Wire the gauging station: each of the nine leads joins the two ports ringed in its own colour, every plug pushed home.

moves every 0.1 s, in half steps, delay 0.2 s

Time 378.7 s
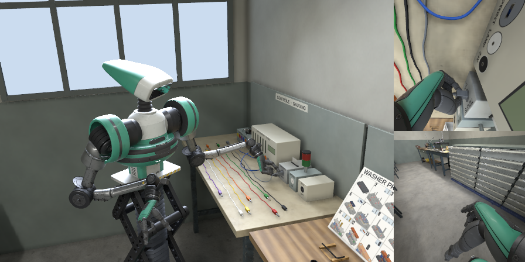C517 R451689524543580458430500429072t515488623i515606624m506543574r490540566l478539560e366668573 L604698673585521451526403504000t508458620i515433626m507455563r490457556l478458551e488669675

L514494501501500492500
L511498501503500485500t511475488i508543479
L508500501503502482500
L506502500503502482500t510475488i508541480
L504504499503502482500
L502504499504500483500i508539482
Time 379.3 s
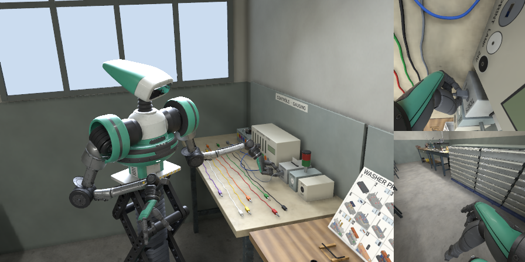C517 R451689524543580458430500429072t515488623i515606624m506543574r490540566l478539560e366668573 L603699672585515450518402502000t509459621i515434626m507455563r490457556l478458551e485670673

L503502500504500489500
hold
L506500500500500497500t507472486i507536483
hold
hold
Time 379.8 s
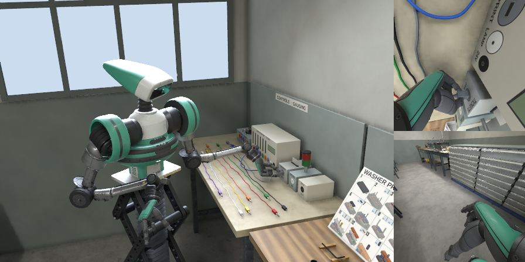C517 R451690524543580458430500429072t515488623i515606624m506543574r490540566l478539560e366668573 L603699672586508449510400500001t510462622i515436626m507455563r490457556l478458551e483671672

L503500500t506474488i506532486
L501500502t505481492i504525491r500499500
Lt504486495i503520494
Lt503489496i503516495
Lt503491497i503514496
Lt502493498i502512497
Lt502495499i501509498
Lt500498499i500503499
L501500502t500499500i500499500
Lt500501500i500499500
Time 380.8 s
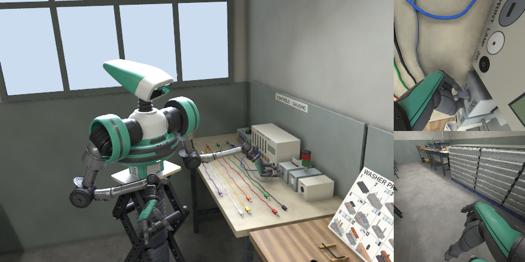C517 R451689524543580458430500429072t515488623i515606624m506543574r490540566l478539560e366668573 L603700672586508449509400500004t510465623i515436626m507455563r490457556l478458551e482672671

Li500498500
Lt501502500i500498500
Lt502506500i500495499m500500502r500501501l500501501
Lt503508500m500501506r500500503
Lt503507501i500498500r500501504l501502505
Lt503504501m500500506r500502507l501501504
Li500501500m499500506l501501506
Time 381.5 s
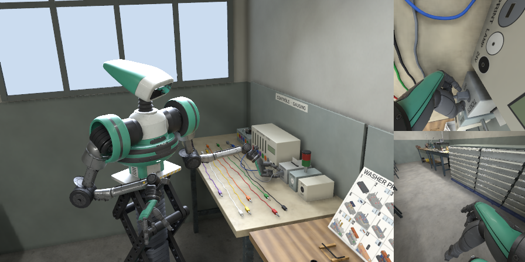C517 R451689524543580458430500429072t515488623i515606624m506543574r490540566l478539560e366668573 L603700672586508450509400500015t513473623i515430626m507456568r490457559l478459553e482672671

Lm500500502r500500503
Lm500500502r500500502l500501503
Lm500500502r500500502
Ll500500501
L497500500i500501500r500501501
L484498506t501494499i500507498m500500499r500501500
L468496515t500499500i499502500m500500501e469496511
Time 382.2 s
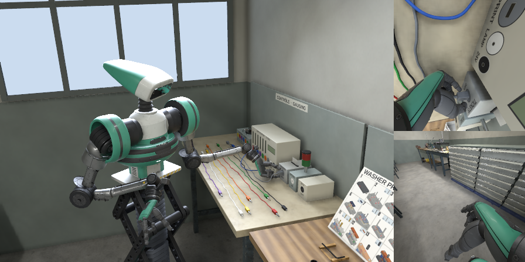C517 R451689524543580458430500429072t515488623i515606624m506543574r490540566l478539560e366668573 L603700672586508449509400500016t515475624i515431626m506456574r490459565l478461559e482672671

L444490524502502499500t501492498i501508498m500500499r500500499l501500499
L430480529503504497500t500502501i500498501m500500501r500500501l501500500
L435472522512512492500r500500501
L452462512521522487500i499496501l500500501
L469460501524526485500
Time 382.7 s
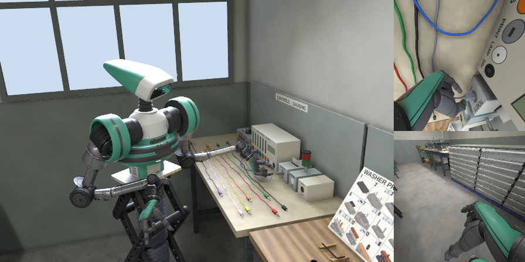C517 R451689524543580458430500429072t515488623i515606624m506543574r490540566l478539560e366668573 L591697677585508448508400498010t515471624i516435625m506457574r490460566l479461559e470670674

L481460493525526483500
L487466482527526485500
L491472471527526485500
L496480461524524485500
L500488457524524485500
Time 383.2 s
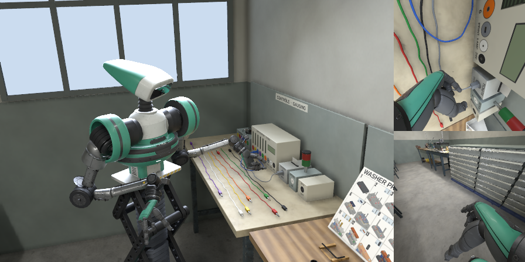C517 R451689524543580458430500429072t515488623i515606624m506543574r490540566l478539560e366668573 L583688675573511432492403476014t515474625i515433626m506456575r490460566l479461560e464667678

L505494456527524485500
L506498455527526485500
L507500457525526483500e499482530
L506500455525526483500e501470550
L506502455527524485500e504474541
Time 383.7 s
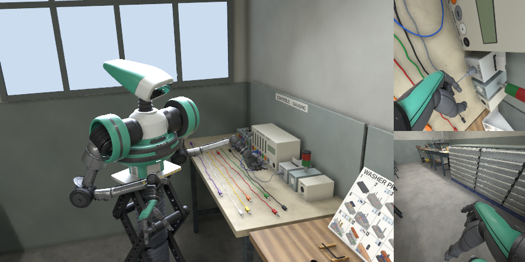C517 R451689524543580458430500429072t515488623i515606624m506543574r490540566l478539560e366668573 L583686664558519421472413459014t515474625i515433626m506456575r490460566l479461560e464666681

L506502455525524486500
L507502457524524485500
L508502454525524483500
L508502454527524485500
L508502454527526485500
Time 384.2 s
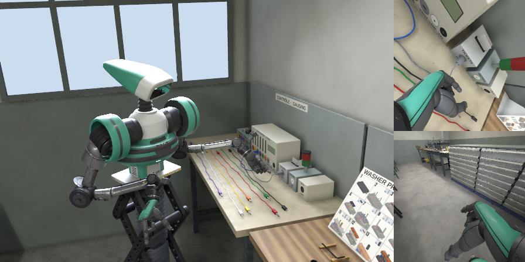C517 R451689524543580458430500429072t515488623i515606624m506543574r490540566l478539560e366668573 L584687652543530415450429450014t515474625i515433626m506456575r490460566l479461560e466662687

L506502455525526486500
L506502455525524483500
L508502454525524483500
L508502454527524485500
L508502454525524486500
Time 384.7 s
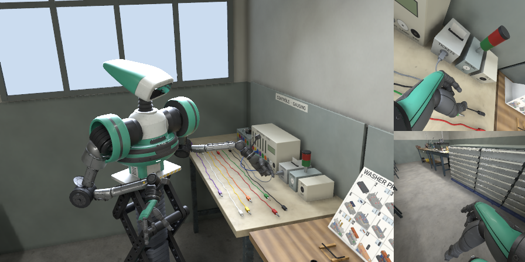C517 R451689524543580458430500429072t515488623i515606624m506543574r490540566l478539560e366668573 L585688641530544415432448449014t515474625i515433626m506456575r490460566l479461560e471661689

L506502452525524486500
L506502452525526483500
L506500452525526483500
L505502454527524485500
L506502452527524485500e539492506
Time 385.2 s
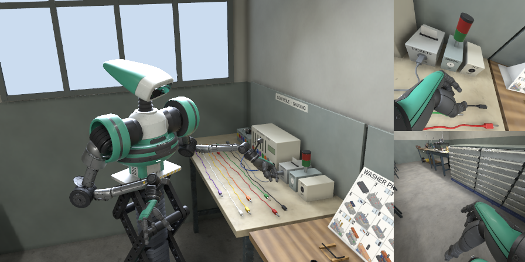C517 R451689524543580458430500429072t515488623i515606624m506543574r490540566l478539560e366668573 L587690628517561423414472458014t515474625i515433626m506456575r490460566l479461560e480660690

L506504452527524485500
L506508452525524486500
L505512451524524485500
L507518449524524485500
L507528449518518490500
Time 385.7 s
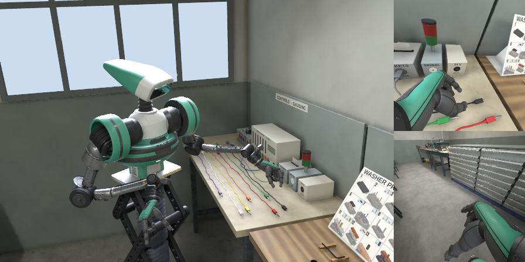C517 R451689524543580458430500429072t515488623i515606624m506543574r490540566l478539560e366668573 L588692616511576436404492474014t515474625i515433626m506456575r490460566l479461560e490659690

L505538454509510495500
L502538466
L501530480
L500516494
L500506500
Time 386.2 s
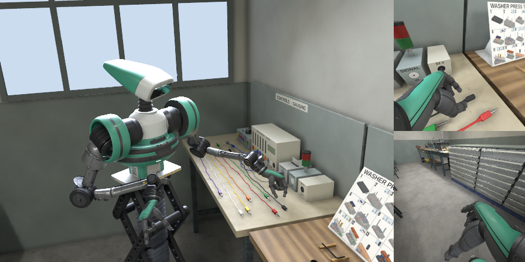C517 R451690524543580458430500429072t515488623i515606624m506543574r490540566l478539560e366668573 L589700605509582443401501485014t515474625i515433626m506456575r490460566l479461560e495662685

hold
L500500500
L500502500502498499500
L503510492502494499500
L505518485500488500500
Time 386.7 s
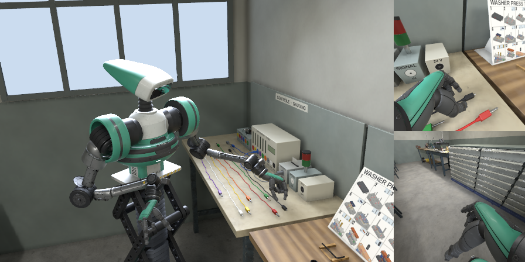C517 R451689524543580458430500429072t515488623i515606624m506543574r490540566l478539560e366668573 L589702605510582443401501484014t515474625i515433626m506456575r490460566l479461560e495663684

L507526481498486501500
L507532481498486501500
L507528483500490500500
L504520489
hold
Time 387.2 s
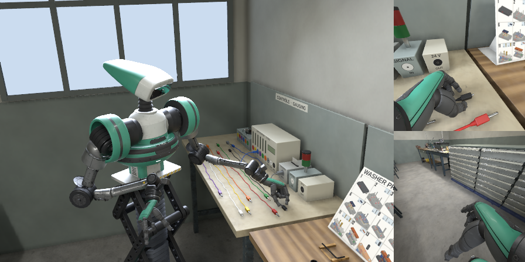C517 R451690524543580458430500429072t515488623i515606624m506543574r490540566l478539560e366668573 L591708601515581444403501474014t515474625i515433626m506456575r490460566l479461560e493668675

hold
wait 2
Lt499493500i500506500
hold
Lt499493500i500506500
Lt500493500i501506500
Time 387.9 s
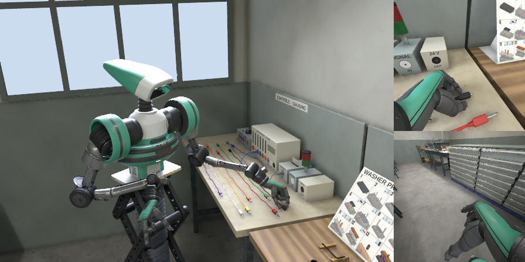C517 R451689524543580458430500429072t515488623i515606624m506543574r490540566l478539560e366668573 L591709600516581444403501474008t516470625i515437626m506456575r490460566l479461560e493669674

Lt500494500i501506500
Lt499497499i500502499
Lt500488496i502511496m500500498r500500498l500500499
Lt501480492i503519492m500500497r500500497l500500497
Lt501484494i503515494m500500497r500500497l501500497
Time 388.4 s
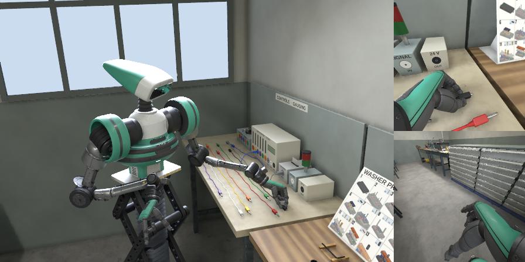C517 R451689524543580458430500429072t515488623i515606624m506543574r490540566l478539560e366668573 L591709600516581444403501474002t516466625i516441626m506456574r490460566l479461560e493669674

Lt500488496i502512496m500500497r500500497
L500500500m500500497r500500497l501499497
Lm500500497r500500497
Lm500500497r500500497l500500498
Lm500500497r500500497l500500498
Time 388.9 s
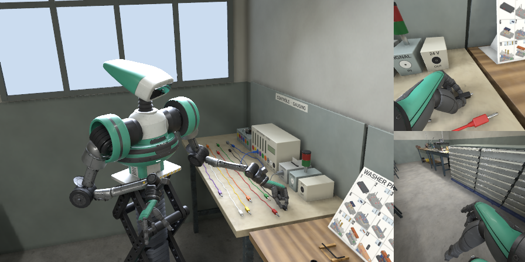C517 R451689524543580458430500429072t515488623i515606624m506543574r490540566l478539560e366668573 L591709600516581444403501474001t516465624i516441626m507456569r490460561l479460555e493669674

hold
L500492500m500500497r500499498l500499498
L500476500
L500458500500496500500e507496508
L499444498500488500500m500499498r499499499l500499499
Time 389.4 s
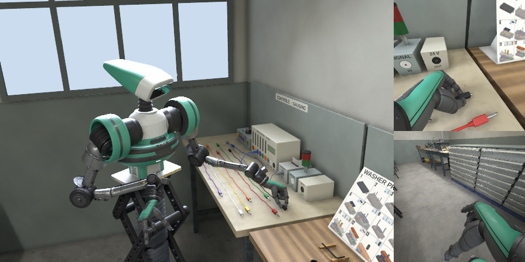C517 R451689524543580458430500429072t515488623i515606624m506543574r490540566l478539560e366668573 L591707600516581444403501474001t515465624i516441626m507456565r491459558l479459552e493669674

L497446500500478500500
L498458501500468500500t501487496i502514495r499499499
L498472504500464500500t502485495i503516494r500498499
L500478506500462500500t502482494i503519493
L502482509500462500500t503480492i504521491
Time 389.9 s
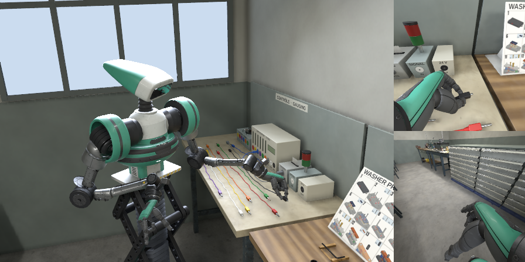C517 R451689524543580458430500429072t515488623i515606624m506543574r490540566l478539560e366668573 L591696601527581449411501454002t515465624i516441626m507455563r490458556l478458551e490672667

L502484509500462500500t503477491i504523490
L502486509500462500500t503475489i504525488e504508462
L502486511500462500500i502525488e517500477
L505486515502462499500t504479492i501522490e523500478
L506486513501464502500t504487495i500515494m500500499e522500473
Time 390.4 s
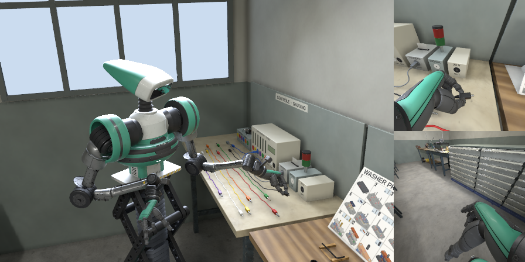C517 R451690524543580458430500429072t515488623i515606624m506543574r490540566l478539560e366668573 L592692603542581459429501429001t515464624i519442626m507455563r490457556l478458551e489675658

L505490512501464502500t504489497i502511496e529498475
L505488512500462500500e530494477
L505492515500462500500
L507490515500462500500t502486496i502512496
L506492513500464500500t501488496i501511496e524496461
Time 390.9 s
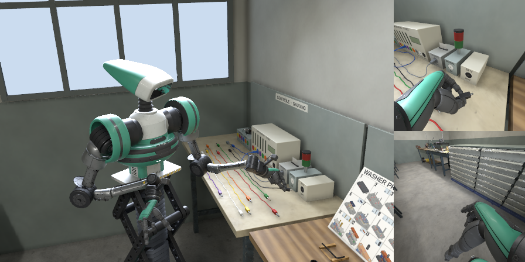C517 R451689524543580458430500429072t515488623i515606624m506543574r490540566l478539560e366668573 L594688608554581477460501409002t516466625i516442625m507455562r490457556l478458551e496674650

L508492512500464500500e536490474
L512496514501462502500t502488496e540486476
L513498515501462502500i502512496
L513502512500462500500
L513504509500464500500
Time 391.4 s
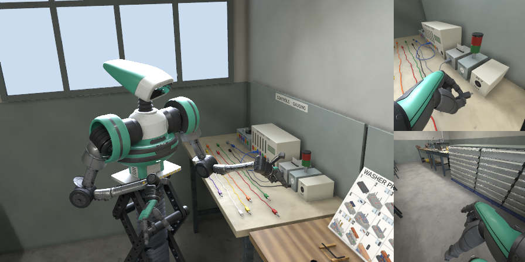C517 R451689524543580458430500429072t515488623i515606624m506543574r490540566l478539560e366668573 L597687613559581496492501400002t516465624i516441625m507455562r490457556l478458551e504671641

L520510511500464500500
L529518515500464500500
L532530515500472500500
L536540514500486500500t502486495i502514495
L533540511t502487496i502513496
